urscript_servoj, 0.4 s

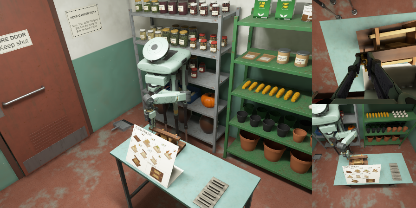R joints -82 102 69 113 70 105 162, 604 169 965, 0 0 -100, 30 95 0, 17. Torso joints 607. Base. Camera 1846 1038 2105, -71 -46 -53, -49 87 -10
servoj([-1.4393, 1.7719, 1.1980, 1.9773, 1.2270, 1.8260, 2.8267])
rq_move(220)
set_torso([0.607])
set_base([0.000, 0.000, 0.0000])

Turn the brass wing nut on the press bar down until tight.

servoj([-1.4331, 1.7588, 1.1912, 1.9731, 1.2370, 1.8395, 2.9214])
rq_move(192)
set_base([0.000, 0.000, -0.0001])
